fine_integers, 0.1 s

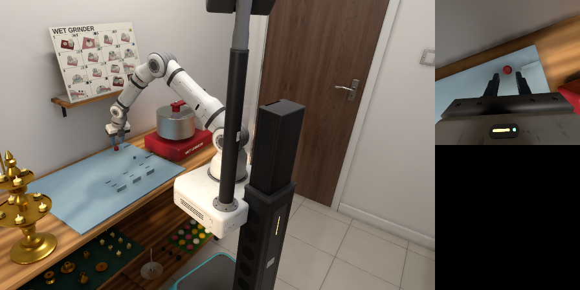R 722 138 845, 34 -3 -94, -7 -100 1, 36. Base. Camera -656 809 1611, 62 -64 -46, -69 -72 6
72220,13787,84501,30743,-1005,5439,3583,0,0,0

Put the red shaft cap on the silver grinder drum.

72459,13765,83871,30744,-1021,5434,3583,5,0,1
